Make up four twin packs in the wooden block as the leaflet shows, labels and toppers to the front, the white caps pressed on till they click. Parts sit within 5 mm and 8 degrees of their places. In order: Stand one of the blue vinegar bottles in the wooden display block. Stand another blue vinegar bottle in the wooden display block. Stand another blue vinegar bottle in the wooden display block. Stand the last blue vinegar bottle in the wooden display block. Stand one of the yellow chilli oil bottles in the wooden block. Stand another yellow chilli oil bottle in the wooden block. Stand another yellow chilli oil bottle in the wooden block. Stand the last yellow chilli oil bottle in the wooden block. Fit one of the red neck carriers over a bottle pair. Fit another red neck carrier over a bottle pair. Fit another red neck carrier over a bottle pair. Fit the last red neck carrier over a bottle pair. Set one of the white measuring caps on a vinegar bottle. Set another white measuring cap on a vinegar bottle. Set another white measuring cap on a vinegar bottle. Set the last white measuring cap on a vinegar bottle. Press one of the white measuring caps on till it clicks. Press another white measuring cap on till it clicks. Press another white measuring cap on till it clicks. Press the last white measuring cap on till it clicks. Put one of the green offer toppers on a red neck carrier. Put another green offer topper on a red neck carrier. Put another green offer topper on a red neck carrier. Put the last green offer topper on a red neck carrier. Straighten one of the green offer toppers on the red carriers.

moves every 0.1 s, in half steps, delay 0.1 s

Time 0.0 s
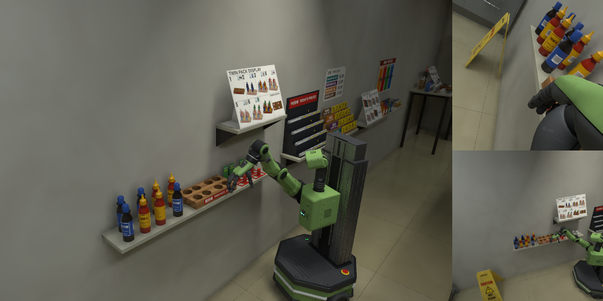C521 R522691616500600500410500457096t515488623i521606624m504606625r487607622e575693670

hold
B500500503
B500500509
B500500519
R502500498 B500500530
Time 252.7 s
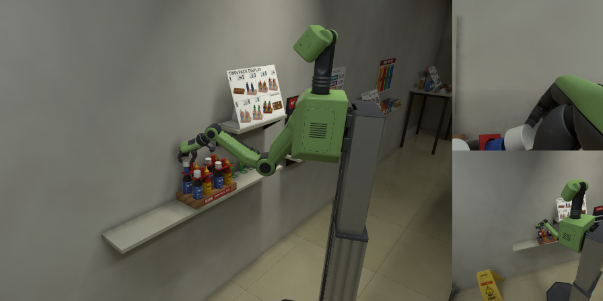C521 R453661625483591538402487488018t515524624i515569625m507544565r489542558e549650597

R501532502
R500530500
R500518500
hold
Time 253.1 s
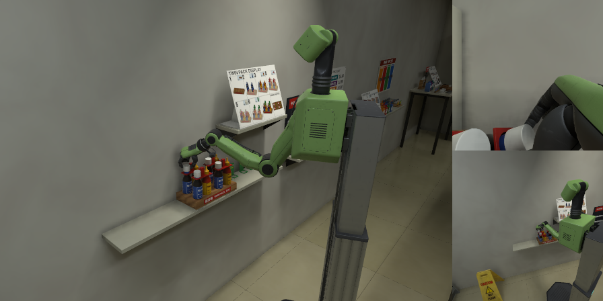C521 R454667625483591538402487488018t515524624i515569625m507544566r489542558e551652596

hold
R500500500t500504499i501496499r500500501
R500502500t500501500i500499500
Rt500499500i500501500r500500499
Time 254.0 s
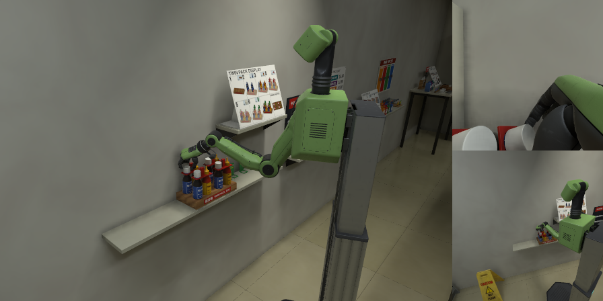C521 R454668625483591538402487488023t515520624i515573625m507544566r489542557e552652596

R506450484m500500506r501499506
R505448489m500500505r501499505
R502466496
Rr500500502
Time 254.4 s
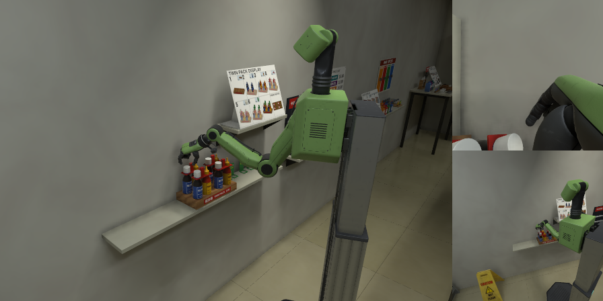C521 R455659623483591537402487487028t515517624i515576625m507544572r490540564e550651595

hold
hold
R504500495493504500500t500505500i500496500
R510498490487510499500t500512500i500488500
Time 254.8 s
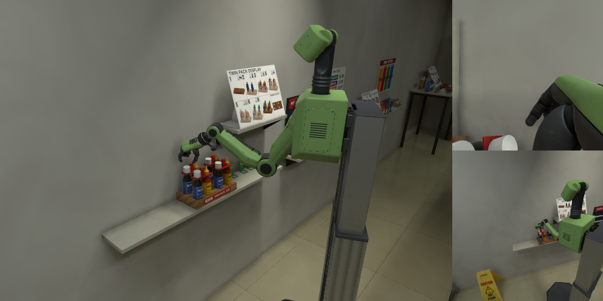C521 R455658622483592537402487487028t515517624i515576625m507544574r490540566e549650595

R515498487480516499500t500512500i500488500
R518498484477520499500t500512500i501487500
R521498481473522497500t500509500i500494500
R522498479473522497500t500504500i501494500
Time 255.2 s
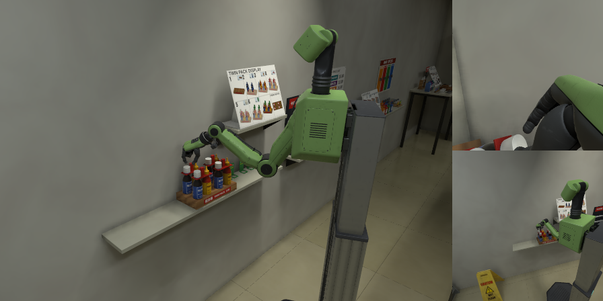C521 R459658619487596525401486501008t515530625i515563626m507544574r490540566e549651595

R522500479473524497500t500504500
R522500482475524496500t500503499i501494499
R524502485477524495500t500502500i500499500
R525506487478522493500
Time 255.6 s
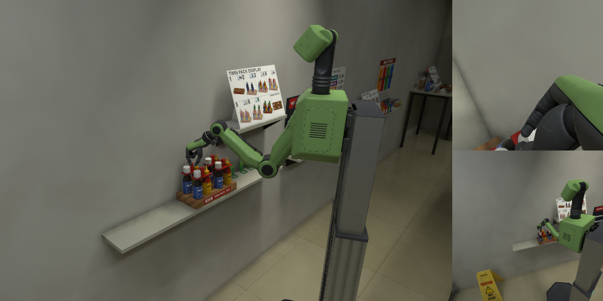C521 R463658614492599508403491521000t515535624i516557625m507544574r490540566e550651594

R520516493487514495500
R513526498494508495500
R507526500
R503522500
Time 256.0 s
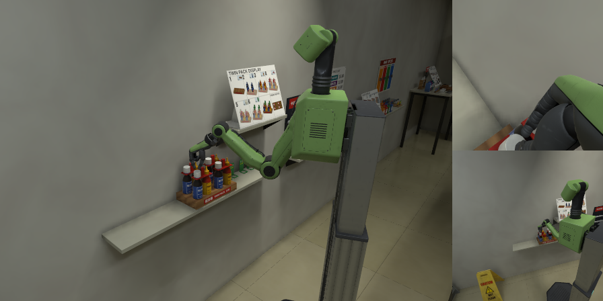C521 R468662613497600499405497530001t515535625i516558626m507544574r490540566e552653594

R500520500
R500522500
R500526500
R498534501
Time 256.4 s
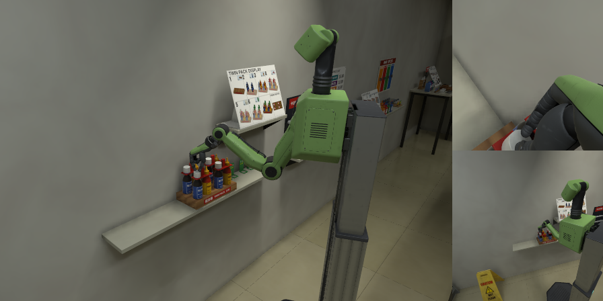C521 R468664613496600499405496530001t515535625i516558626m507544574r490540566e554653593

R498538501
R498542501
hold
R498542504
hold
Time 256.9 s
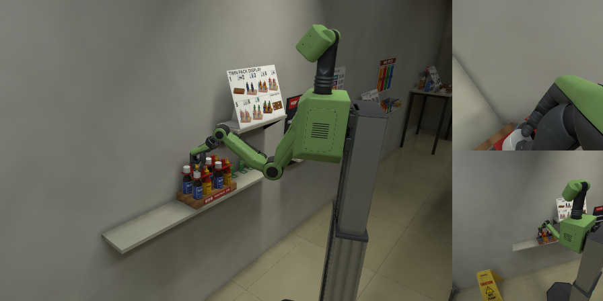C521 R468664612495600499405495530000t515536624i516559626m507544574r490540566e554653593

R498540504t500498501
R498528504
R498516504
R498504504i500499499
R500490503t500498500
R503472505t500498500
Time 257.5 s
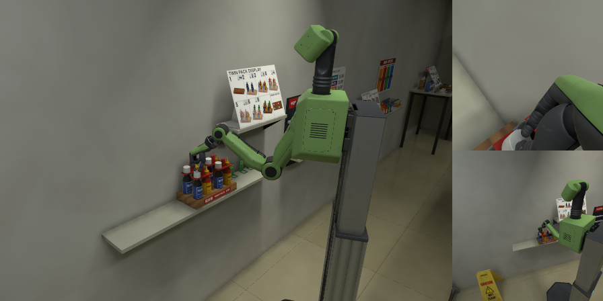C521 R468664613497600499405497530000t515535625i516558625m507544574r490540566e554653593

R508456511501504502500t500499500i500501501
R528462532503514500500t500501500
R546478551502524499500
R554494559500530500500
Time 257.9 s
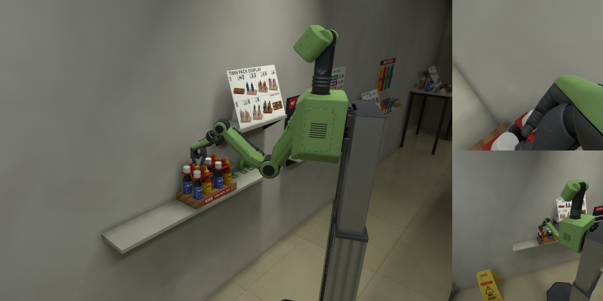C521 R470657616497600500406497534002t515534625i516559626m507544574r490540566e553652596

R556502561498534501500
R556506558498536501500
R556508558500534500500
R555510557502532499500
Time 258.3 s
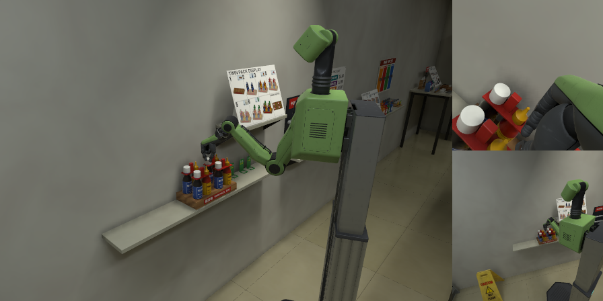C521 R481657628496600500417497556001t515535624i516559626m507544574r490540566e562654607

R552510556503528498500
R537516542503518498500
R522524524502508496500
R509524509
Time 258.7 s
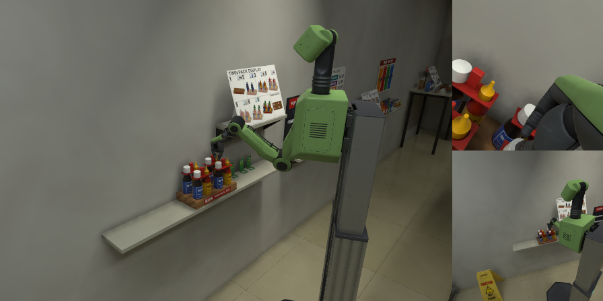C521 R492659639497600502429496570001t515535624i516559626m507544574r490540566e572653616

R501522502502498499500
R498520501
R501522502
R502526503
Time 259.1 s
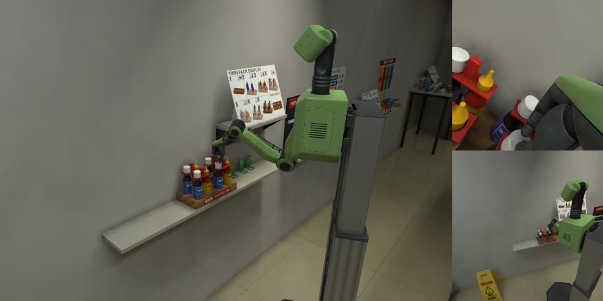C521 R492664640498600503429497570001t515535625i516558626m507544574r490540566e575653616

R503534505
R502538506
R501540509499500496500i500500499
R501542509i500499499
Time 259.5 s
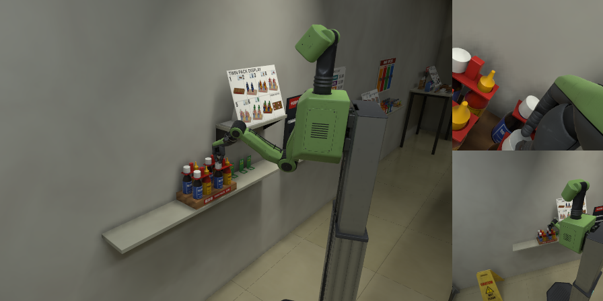C521 R493664640496600503429495570001t515536624i516559626m507544574r490540566e576654616

R501542509498500494500
hold
R503538510t501504499i501494498
R503528510t501508498i502489497m500500497r500500497
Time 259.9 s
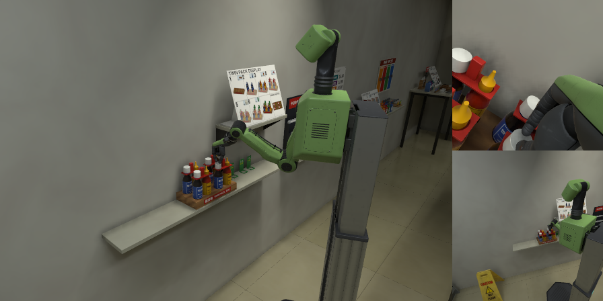C521 R492664639496600503428495570001t515536624i516560625m507544574r490540566e575654616

R501516509t501511497i502487496
R499502508500502497500m500500497r500500497
R499488508m500500497r500500497
R499472506500502500500t500494502i499507502m499500502r500500503
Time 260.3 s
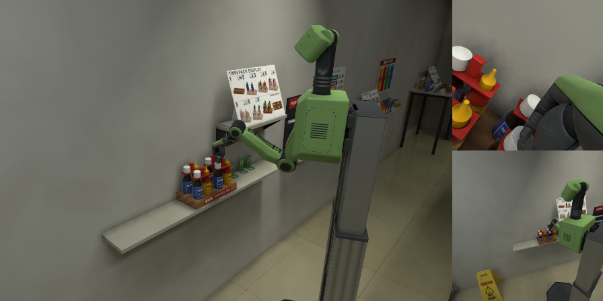C521 R493664639498600502429497570000t515541623i517552623m507544571r490540563e575654616

R501460502500502500500m499499503
R502470499500502500500
Rm500500502
R500500500500500500500
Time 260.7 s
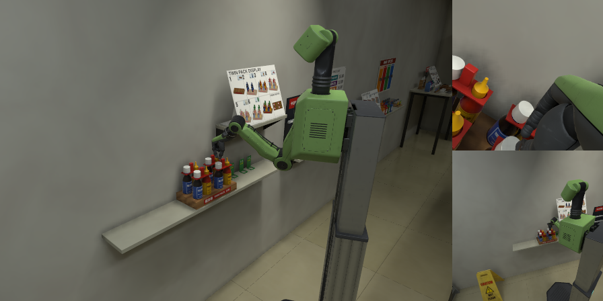C521 R493658640498600503430497571000t515536624i516558625m506543573r490540565e572652617

hold
hold
R480500517503496498500
R458502537508490494500
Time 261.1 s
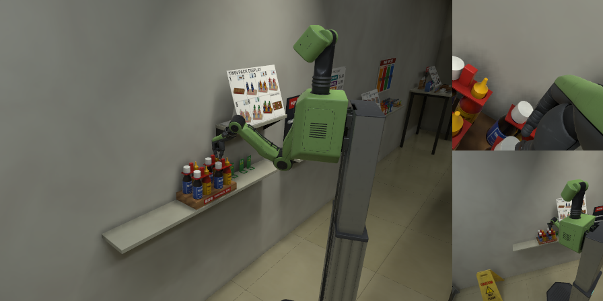C521 R493658640498600503430497571001t515535625i516558625m506544574r490540566e572652617

R439504553510486490500
R439506556510484490500
R456512541508488494500
R477520523
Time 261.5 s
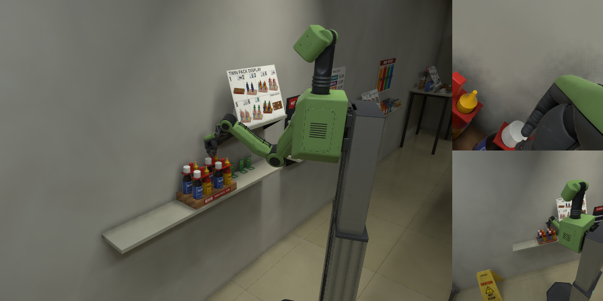C521 R482659650504600509424497565001t515535625i516559625m506544574r490540566e562648620

R494522509
R500520503501498502500
R500522500
R500524500
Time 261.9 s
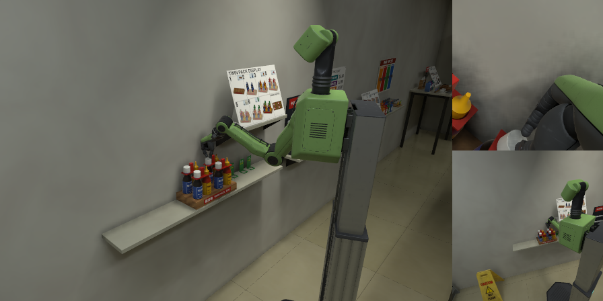C521 R479663653504599511422496562001t515535625i516559625m506544574r490540566e561648620

R501526502t500501500
R502534503499500498500
R503538505
R503540508t502500500i500499501
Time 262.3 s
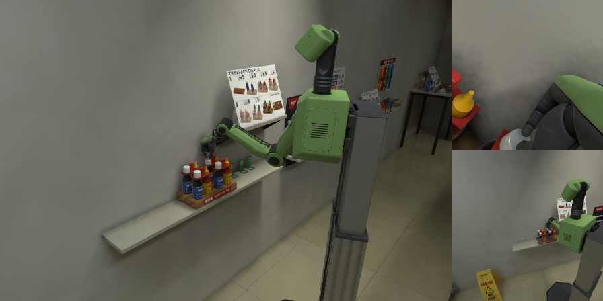C521 R479664653503599512422495562001t514536624i516559625m506544574r490540566e562648620

R503542508
hold
Rt503500500
R503540508
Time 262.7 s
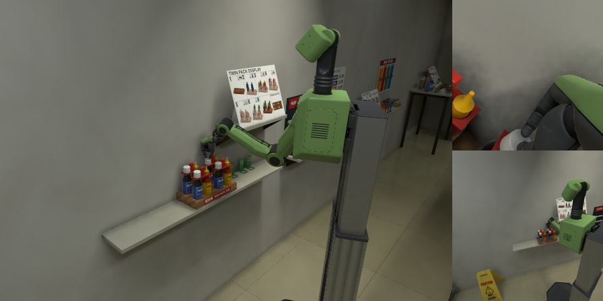C521 R479664653502599512421494562000t513535624i516558626m506544574r490540566e562648620

R502530506t504499501
R502516503i500500499
R502504503
R501490502498502497500t505499501
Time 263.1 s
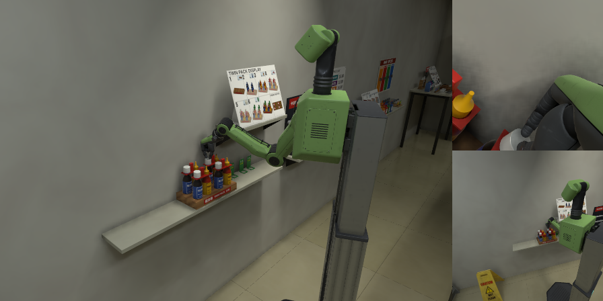C521 R479664653503599512421495562000t513536624i516559626m506544574r490540566e562648620

R501474502
R502462499500502500500t501500500
R502472499t498500500
hold
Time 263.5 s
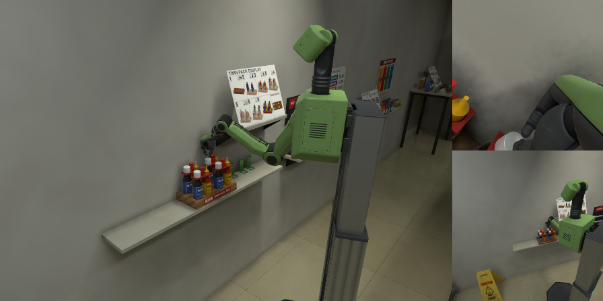C521 R479660653505599511422497563001t518535625i516558625m506544574r490540566e560647621

R501500502500500500500t498500500
hold
hold
hold
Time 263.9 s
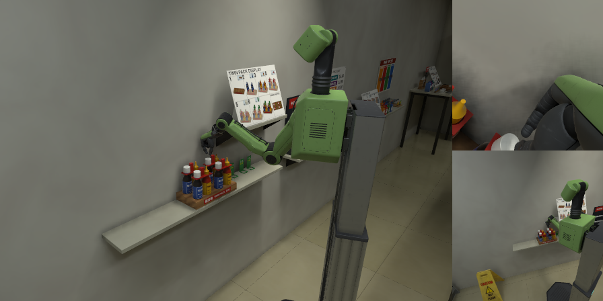C521 R479658653504599511422496563001t516535625i516558625m506544574r490540566e560647621

R510492490498500497500
R521482481498500494500
R523478477498500494500
R521482478497500492500
R512488486
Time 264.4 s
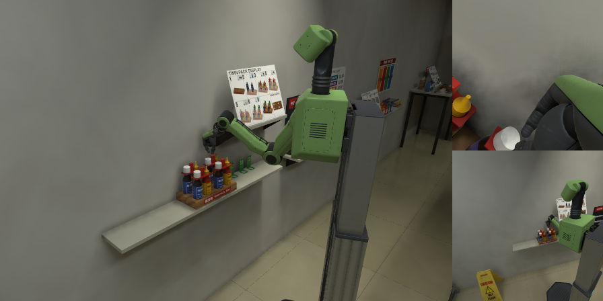C521 R483655650507599510422499563001t516535625i516558625m506544574r490540566e560647621

hold
R500500500
hold
B500500501
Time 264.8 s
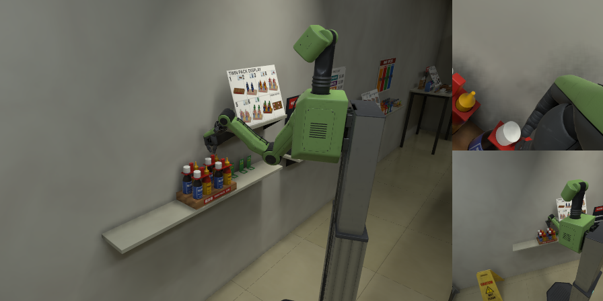C521 R484654648510599509422502563001t516535625i516558625m506544574r490540566e559647620

B500500509
B500500525
R498500497 B500500543
B500500557
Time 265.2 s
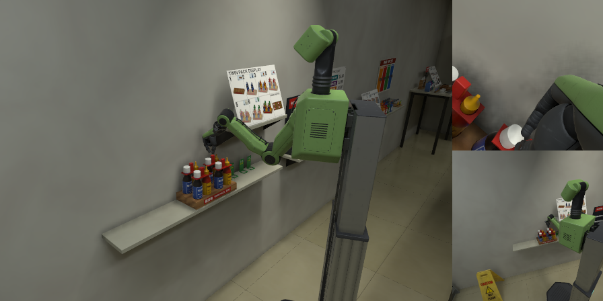C521 R482654645509599509421502561001t516535625i516558625m506544574r490540566e557647619

R498500497500500500500 B500500566
R499500498 B500500570
B500500568
B500500560
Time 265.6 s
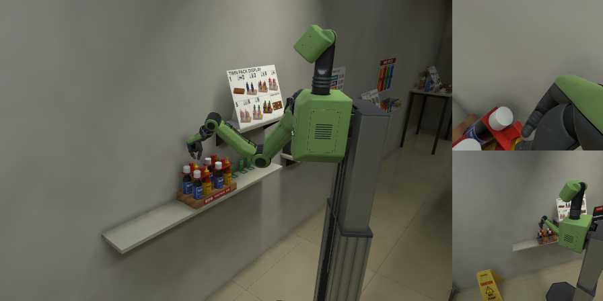C521 R463654622508599511411502546001t516535625i516558625m506544574r490540566e542647611

B500500548
B500500532
B500500515
R503500503
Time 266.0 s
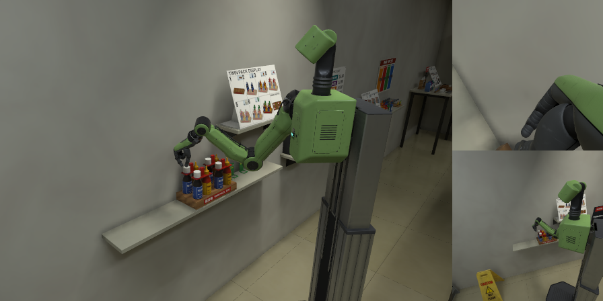C521 R452654602506599512405502532001t516535625i516558625m506544574r490540566e532647602

hold
hold
hold
hold
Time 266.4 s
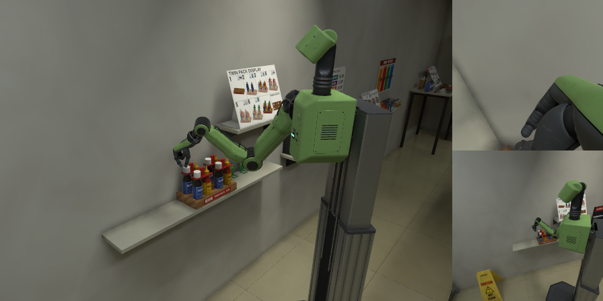C521 R452654602506599512405502532001t516535625i516558625m506544574r490540566e532647602

R501504518502504499500
R500510539506508500500
R501514560509510502500
R502516570511512501500
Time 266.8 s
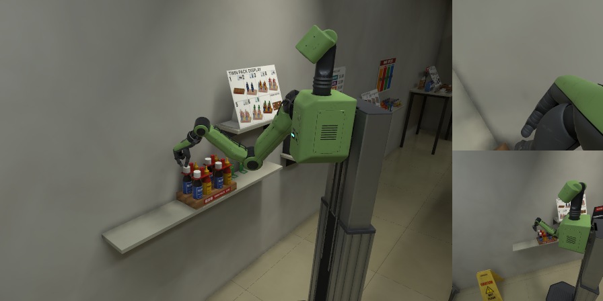C521 R452655605506599514406501534001t516535625i516558625m506544574r490540566e533646605

R504514571511512501500
R505512565511512501500
R505510552509508502500
R504506538506506500500
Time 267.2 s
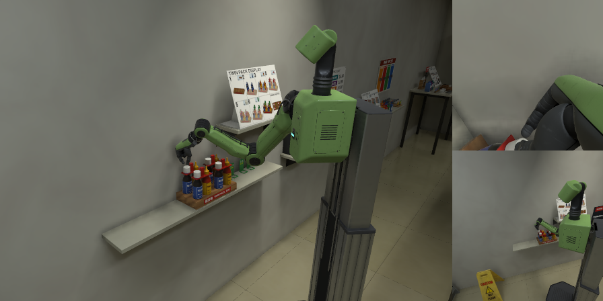C521 R453658620507598520409498542001t516535625i516558625m506544574r490540566e536644613

R504504522
hold
hold
R500498500
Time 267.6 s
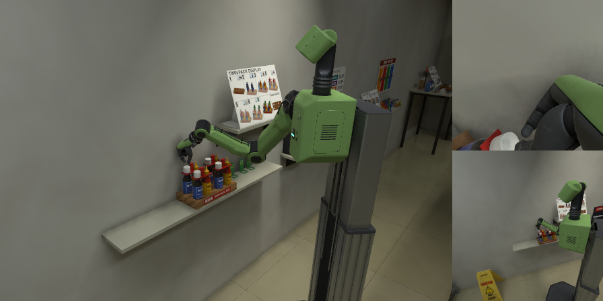C521 R453659625507597523410496544001t516535625i516558625m506544574r490540566e538643617

R500500500
R500510500
R500520500500498500500
R500522500
R500518500501498502500
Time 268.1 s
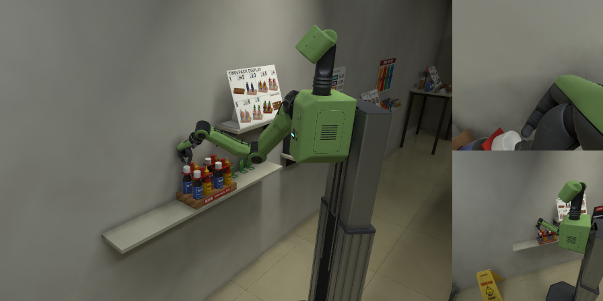C521 R453661625507597523410496544001t516535625i516558625m506544574r490540566e539644617

R500520500
R500522500500498500500
R501526502
R502532506499498498500
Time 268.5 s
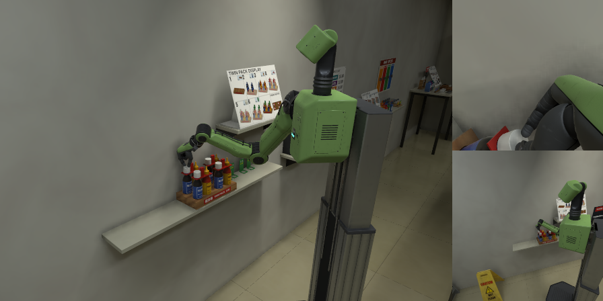C521 R453664625506597523410495543001t515535625i516558625m506544574r490540566e540645616

R500536508t501500500
R500540508t502500500i500500501
hold
R501540510t503500500
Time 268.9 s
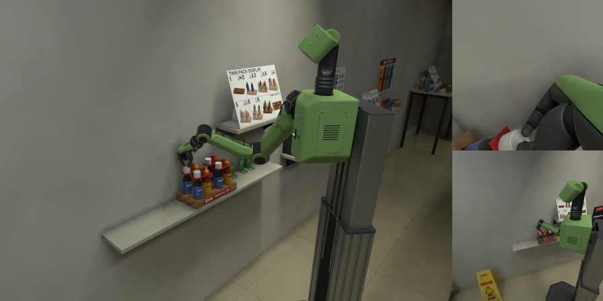C521 R453664625504597523409494542000t513535624i516558625m506544574r490540566e541645616

hold
R501538510t504499501
R500528508t505499501
R502516506499502496500
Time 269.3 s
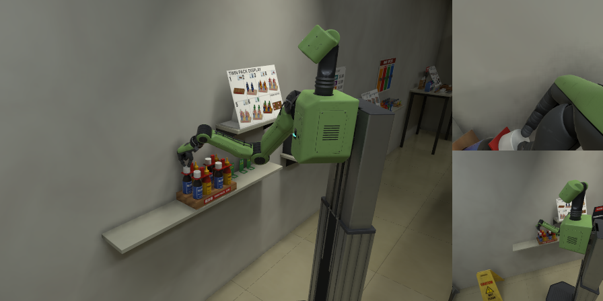C521 R453664625504597523409494542000t513536624i516558626m506544574r490540566e541645616

R499502504499502496500
R501490504499504496500t506499501i500500499
R501474502499504498500
R502462499500504500500t501500500
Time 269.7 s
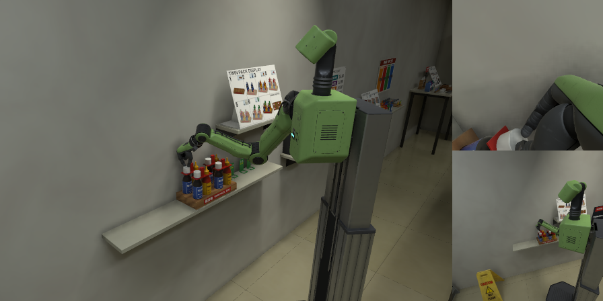C521 R453663625507597523410496543001t517535624i516558626m506544574r490540566e540645616

R501470498t498500500
Rt497500500
R501500502500500500500
hold
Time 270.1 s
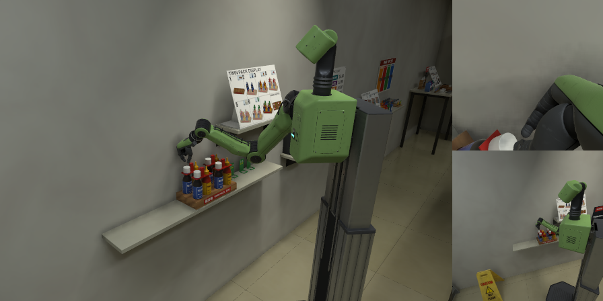C521 R454658625507597523411496545001t517535625i516558625m506544574r490540566e538643617

R504500501t499496500i499505501
R522496498505496503500t499493500i499508501
R547494496512490505500i499507500
R574490491517484508500
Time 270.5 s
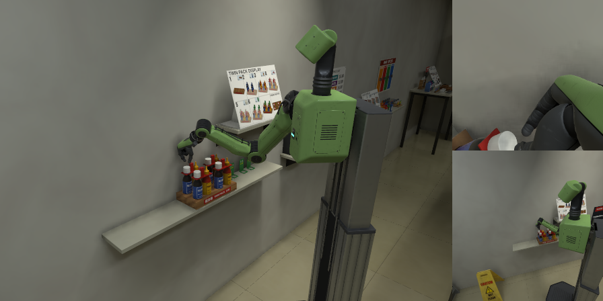C521 R455658625506597524410495544006t515532625i515561626m506544574r490540566e540643618

R593490486519478510500
R604498477519472510500
R605508468514468507500
R597524458507466502500
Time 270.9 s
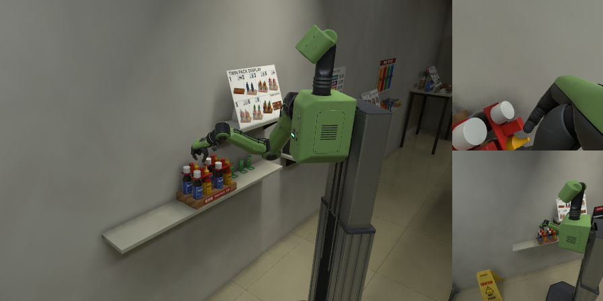C521 R473656623495593537405484528011t515528625i515565625m506544574r490540566e560643629

R586540449501466496500
R577556445496466491500
R572564444495466489500
R569568447495466489500
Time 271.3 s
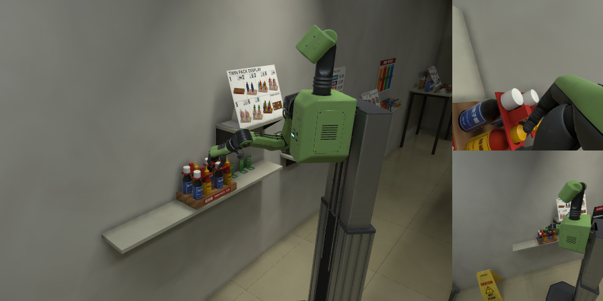C521 R491663614487592536401484504011t515528625i515565625m506544574r490540566e581636638

R570568451497464488500
R569568457501464487500
R570566461505466488500
R570562467508466490500
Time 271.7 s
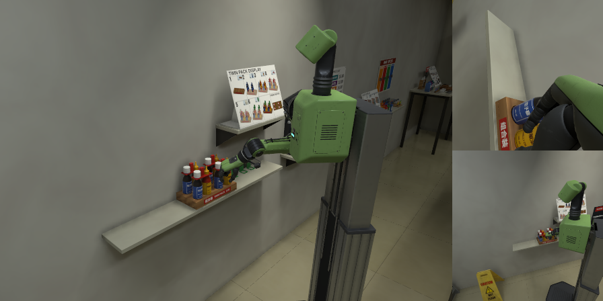C521 R505677604486594532403493478011t515528625i515565625m506544574r490540566e597635635

R572558473508466492500
R571554479509466494500
R570550482509468496500
R559540487509474496500
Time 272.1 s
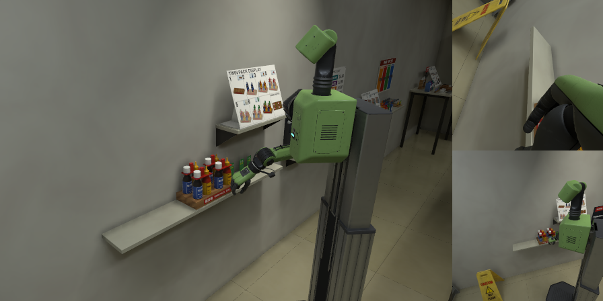C521 R519689598484593534411501455011t515528625i515565625m506544574r490540566e612634628

R545528490507482496500
R526516495504490499500
R510506499502496499500
hold
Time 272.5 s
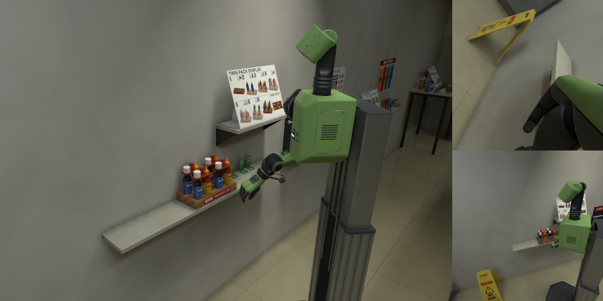C521 R528695596480591536418505443011t515528625i515565625m506544574r490540566e620631624

hold
B501500501
B508500509
B521500524
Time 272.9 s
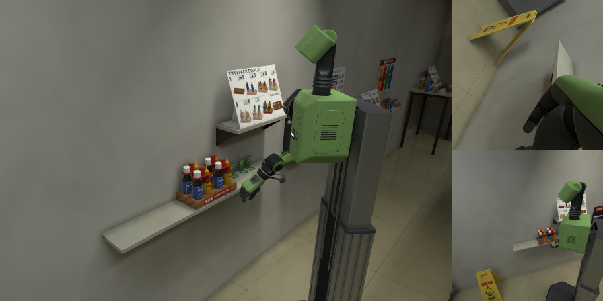C521 R528695596480591536418505442011t515528625i515565625m506544574r490540566e620631624

B536501542
B548503557
B557504567
R495500497 B561504569
